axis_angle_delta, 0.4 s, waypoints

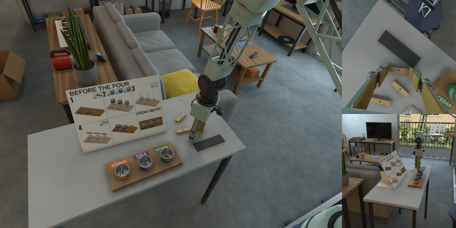R 681 114 31, 0 0 -100, -51 86 0, 76. Base. Camera 172 569 872, 59 -33 -73, -41 -91 8

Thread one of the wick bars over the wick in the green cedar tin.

position: -1.2 3.4 4.5; rotation: -0.03 0.03 -1.00 5.6; gripper: 6.7
base: 0.0 0.0 0.0
